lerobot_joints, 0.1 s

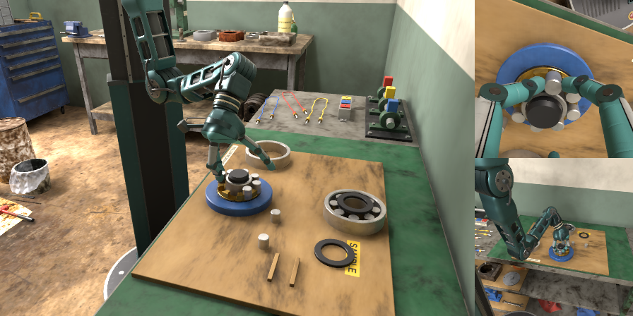R joints -34 7 107 -41 -104 -111, 399 132 77, 0 0 -100, -67 75 0, 84, tips 0 -20 152, 16 9 153, -97 56 135. Torso joints 782. Base. Camera 1130 -70 502, -85 27 -46, 31 95 -1
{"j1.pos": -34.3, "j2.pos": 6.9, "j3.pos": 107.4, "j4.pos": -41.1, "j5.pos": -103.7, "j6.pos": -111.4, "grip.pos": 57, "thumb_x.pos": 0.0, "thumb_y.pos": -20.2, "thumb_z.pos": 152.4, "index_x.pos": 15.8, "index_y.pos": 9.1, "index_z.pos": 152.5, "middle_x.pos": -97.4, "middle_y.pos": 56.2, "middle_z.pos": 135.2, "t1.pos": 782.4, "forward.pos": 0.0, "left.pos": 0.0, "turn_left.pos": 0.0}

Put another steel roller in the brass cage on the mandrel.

{"j1.pos": -34.4, "j2.pos": 6.4, "j3.pos": 106.1, "j4.pos": -40.8, "j5.pos": -102.4, "j6.pos": -110.2, "grip.pos": 47, "thumb_x.pos": 0.0, "thumb_y.pos": -13.9, "thumb_z.pos": 149.7, "index_x.pos": 7.2, "index_y.pos": 4.1, "index_z.pos": 148.5, "middle_x.pos": -97.6, "middle_y.pos": 56.1, "middle_z.pos": 135.1, "t1.pos": 782.4, "forward.pos": -0.3, "left.pos": 0.0, "turn_left.pos": 0.0}
